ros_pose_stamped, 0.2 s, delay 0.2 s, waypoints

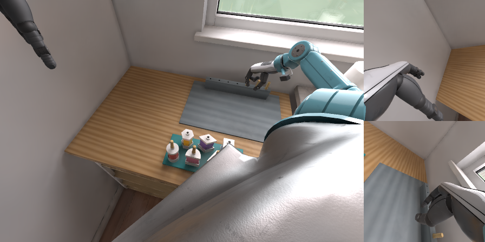R 301 -644 172, 0 1 -100, 100 8 0, 10, tips 15 29 124, 15 65 125, 6 44 74. L 472 -27 499, 0 0 -100, -100 0 0, 96, tips 15 12 123, 21 -106 124, 4 -106 125. Base. Head -40 54. Camera 81 -47 660, 45 -38 -81, -64 -77 0
right_pose: {position: {x: 0.3011, y: -0.6442, z: 0.1721}, orientation: {x: -0.677, y: -0.736, z: -0.005, w: 0.003}}
right_gripper: {position: 0.0103}
right_thumb: {thumb_x: 0.0153, thumb_y: 0.0292, thumb_z: 0.1243}
right_index: {index_x: 0.0151, index_y: 0.0652, index_z: 0.1252}
right_middle: {middle_x: 0.0061, middle_y: 0.0438, middle_z: 0.0744}
left_pose: {position: {x: 0.4723, y: -0.0274, z: 0.4994}, orientation: {x: -0.707, y: 0.707, z: 0.000, w: 0.000}}
left_gripper: {position: 0.0960}
left_thumb: {thumb_x: 0.0152, thumb_y: 0.0120, thumb_z: 0.1231}
left_index: {index_x: 0.0212, index_y: -0.1057, index_z: 0.1242}
left_middle: {middle_x: 0.0041, middle_y: -0.1062, middle_z: 0.1253}
base: {forward: 0.0000, left: 0.0000, turn_left: 0.000}
head: {pan: -0.696, tilt: 0.941}

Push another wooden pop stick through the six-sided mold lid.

right_pose: {position: {x: 0.3503, y: -0.7207, z: 0.1589}, orientation: {x: -0.829, y: -0.560, z: -0.001, w: -0.003}}
right_gripper: {position: 0.0110}
right_thumb: {thumb_x: 0.0154, thumb_y: 0.0289, thumb_z: 0.1243}
right_index: {index_x: 0.0149, index_y: 0.0655, index_z: 0.1251}
right_middle: {middle_x: 0.0061, middle_y: 0.0439, middle_z: 0.0747}
left_pose: {position: {x: 0.4718, y: -0.0276, z: 0.4998}, orientation: {x: -0.707, y: 0.707, z: 0.000, w: 0.000}}
base: {forward: -0.0004, left: -0.0003, turn_left: 0.000}
head: {pan: -0.694, tilt: 0.939}
